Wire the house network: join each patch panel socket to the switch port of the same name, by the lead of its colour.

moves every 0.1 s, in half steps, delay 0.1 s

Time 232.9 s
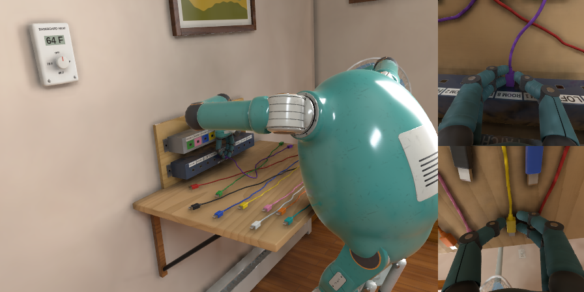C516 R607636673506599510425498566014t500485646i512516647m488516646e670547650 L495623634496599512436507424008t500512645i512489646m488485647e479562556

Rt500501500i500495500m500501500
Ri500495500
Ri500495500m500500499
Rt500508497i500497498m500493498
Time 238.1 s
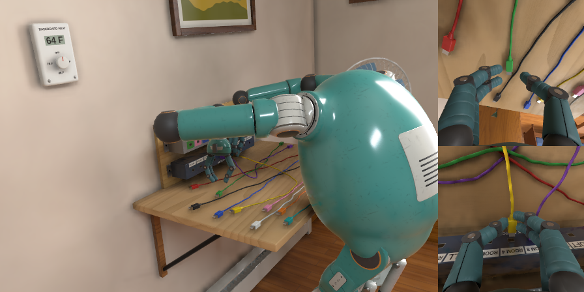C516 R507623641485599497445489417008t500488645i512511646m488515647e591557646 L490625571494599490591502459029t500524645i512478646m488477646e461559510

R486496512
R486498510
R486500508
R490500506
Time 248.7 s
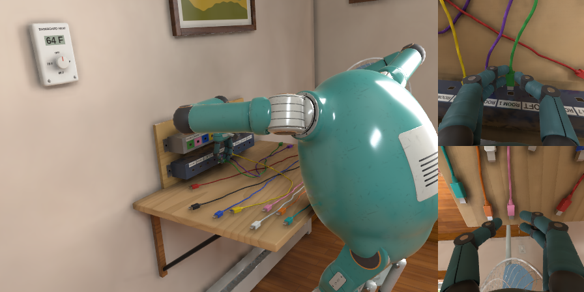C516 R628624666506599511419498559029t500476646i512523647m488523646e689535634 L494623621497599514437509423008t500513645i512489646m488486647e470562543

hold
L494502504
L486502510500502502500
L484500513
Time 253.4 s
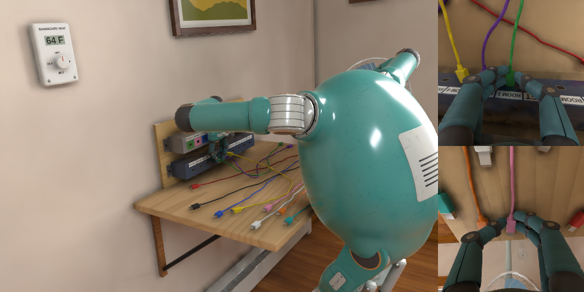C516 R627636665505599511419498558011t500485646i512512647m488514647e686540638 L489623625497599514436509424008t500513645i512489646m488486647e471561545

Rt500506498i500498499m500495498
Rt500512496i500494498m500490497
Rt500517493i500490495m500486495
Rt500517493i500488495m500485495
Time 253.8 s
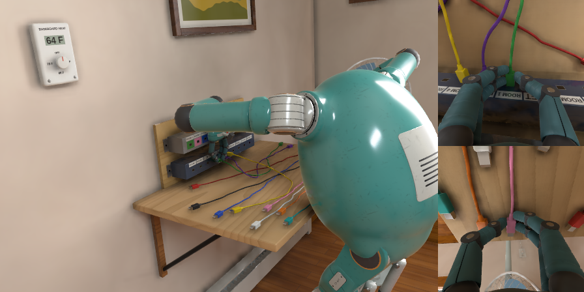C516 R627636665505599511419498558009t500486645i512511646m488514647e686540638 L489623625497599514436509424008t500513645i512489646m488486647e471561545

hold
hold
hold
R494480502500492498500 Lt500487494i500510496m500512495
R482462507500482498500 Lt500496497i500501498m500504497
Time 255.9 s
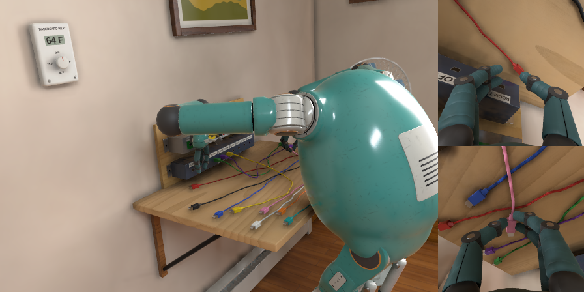C516 R568630664493599510411498455008t500487645i512511646m488514647e643552658 L469623593489599505479502402029t500524645i512478647m488477646e461557517

R441500476500462502500 L482506491500494502500
R439502474500462500500
R427498468500462500500
R419494461500466500500
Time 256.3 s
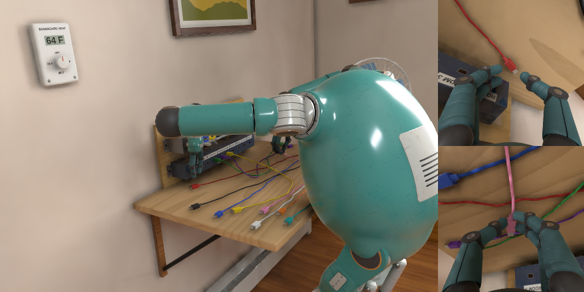C516 R555630658490599508427498432008t500487645i512511646m488514647e631554658 L466624591488599504482502402029t500524645i512478647m488478646e461557515

R412490455500474500500
R406482451500482500500e414498487
R409476459498486502500e417494483
R413472471494486504500e427496480 Lm500500501
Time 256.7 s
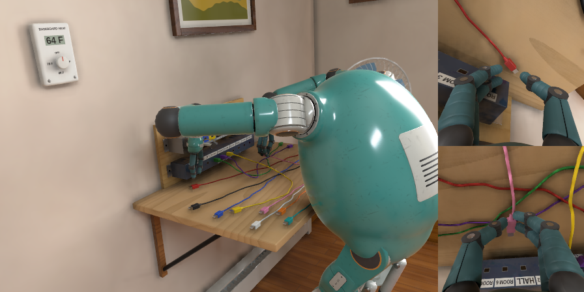C516 R536627648489599505441498419008t500487645i512511646m488514647e613554656 L466624591488599505482502402029t500524645i512478647m488478646e461557515

R420474491492486504500
R428482510492486504500
R443492522
R461500523 Lm500499500
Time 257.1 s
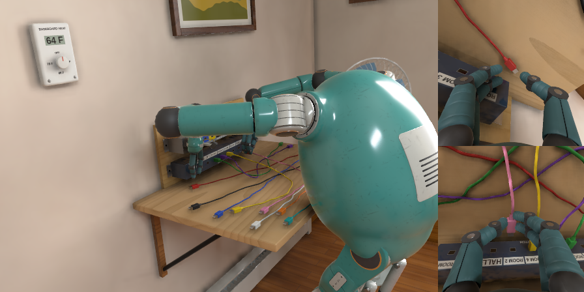C516 R519623647486599499449492414008t500487645i512511646m488514647e601555651 L466624591488599505482502402029t500524646i512478647m488478647e461557515

R480504515500500500500
hold
Lm500498500
hold
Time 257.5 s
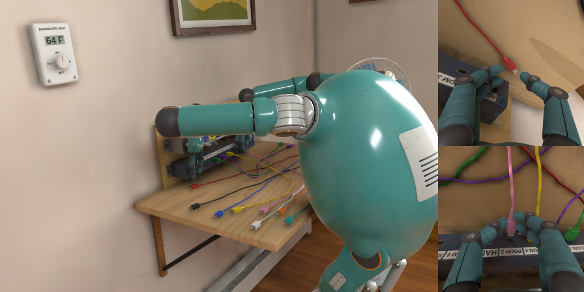C516 R516623649486599498450492414008t500487645i512511646m488514647e598556650 L466624591488599505482502402029t500524646i512478647m488478647e461557515

hold
R498500500
R496500502 Lm500498500
R490500506
R484502509502502500500
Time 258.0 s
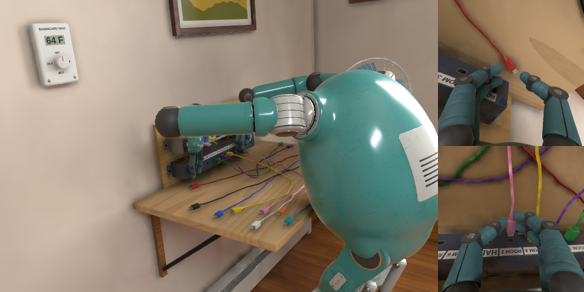C516 R515623649486599499450492414008t500487645i512511646m488514647e598556650 L466624591488599505482502402029t500524646i512478647m488478647e461557515

R482502511 Lm500497500
R482502511502502498500
R482500513
R484500511 L494500502
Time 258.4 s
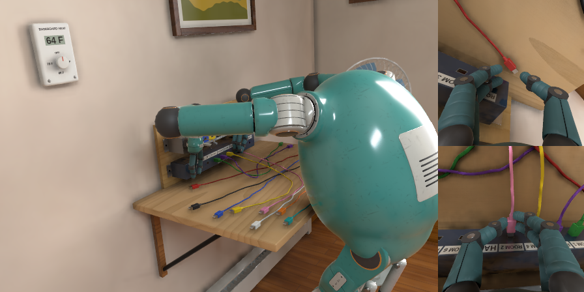C516 R512623652487599500448493415008t500487645i512511646m488514647e594557647 L466625590488599505482502402029t500524646i512478647m488478646e461557515

hold
hold
hold
R488500508
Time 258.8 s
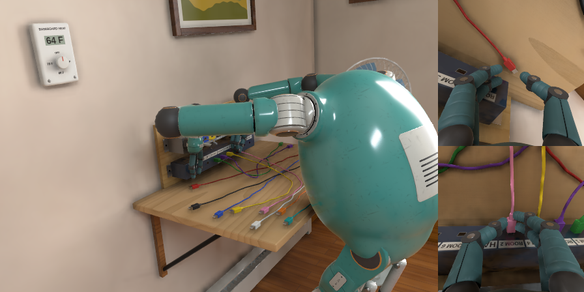C516 R511623652487599500448493415008t500487645i512511646m488513647e593557647 L466625590488599504482502402029t500524646i512478647m488477646e461557515

R482500513
R479500517 Lm500498501
R477500519
hold
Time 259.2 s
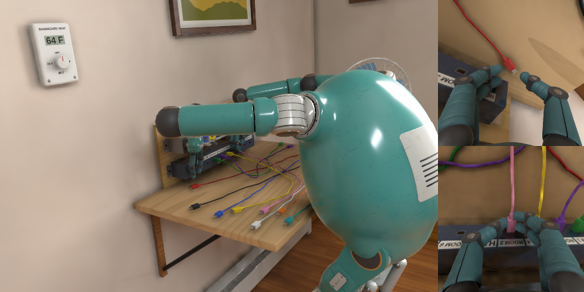C516 R510623654488599499448493415008t500487645i512511646m488514647e590558645 L466624590488599504482502402030t500524646i512478647m488477647e461557515

R484500513502500504500
Lm500499500
hold
Lm500500499
hold
R484500511
R488500508 Lm500499501
R494500504 Lm500499501
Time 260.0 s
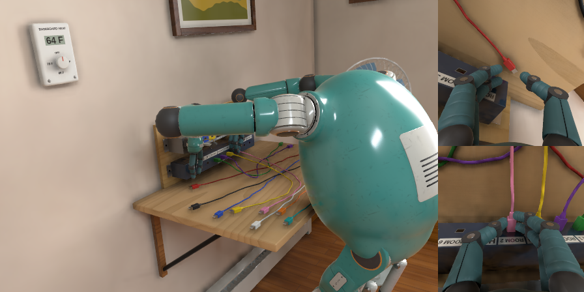C516 R509623654488599499449493414008t500487645i512511646m488513647e590558645 L466624590488599504482502402029t500524646i512478647m488478646e461557515

R498500500
R500500498 L494502504
R500500498
Rt500514494i500490496m500487495
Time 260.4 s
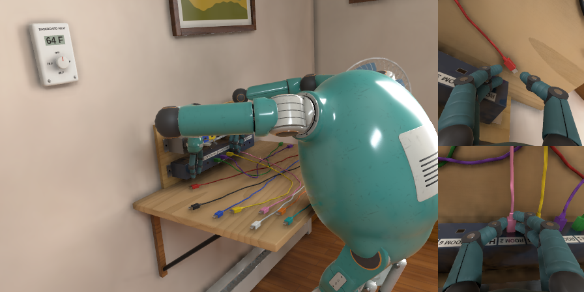C516 R510623653487599500449493414008t500487645i512511646m488513648e592557646 L466624590488599505482502402029t500524646i512478647m488478647e461557515

Rt500512495i500492497m500489495
Rt500513494i500491496m500488495
Rt500515493i500490496m500486494
Rt500517492i500489495m500485493 Lm500497500
hold
Rm500485494
Rt500516493m500486494
Rt500510495i500494497m500491496
Rt500499498i500504499m500501498 Lm500496501
Rt500491500i500511501m500508499
Rt500490500i500512501m500509499
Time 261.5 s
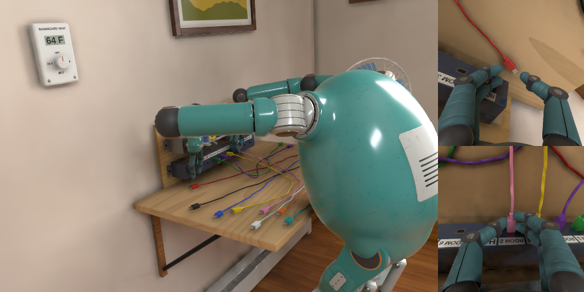C516 R510623653487599500449493414011t500485645i512512645m488515647e592557646 L466624590488599505482503402029t500524646i512478647m488478646e461557515

R500500500t500491501m500508500
Rt500496500i500504500m500504500
Rt500499500i500501500
hold
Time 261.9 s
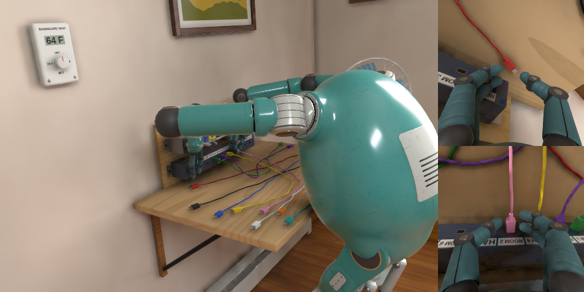C516 R510623653487599500449493414030t500476645i512523646m488523646e592557646 L466624590488599505482502402029t500524646i512478647m488478647e461557515

hold
R500498502
R508478498e510480506
R520458493500504500500
R548456490500516500500
R578472487500526498500
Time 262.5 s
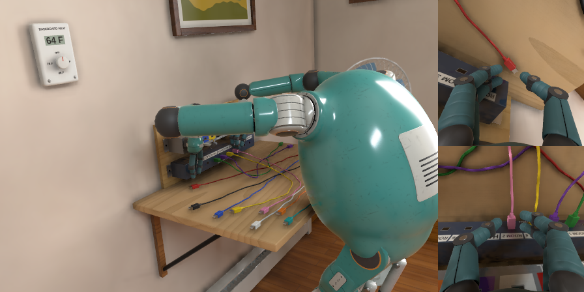C516 R515616652487599501444493417030t500476645i512523646m488523646e598552650 L466624590488599505482502402029t500524646i512478647m488478647e461557515

R592484491500532498500 Lm500496500
R592496495500534498500
R588506501498534498500e581484521
R586510503498534498500 Lm500496501
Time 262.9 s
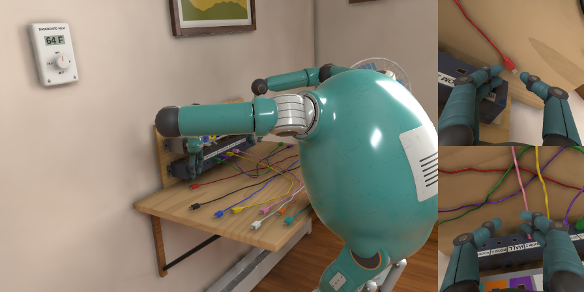C516 R535614651488599505426494433030t500476645i512523646m488523646e617548656 L466624590488599505482502402029t500524646i512478647m488478646e461557515

R584508505500532498500
R584508505500532498500
R584510505500532498500
R582510507500532498500
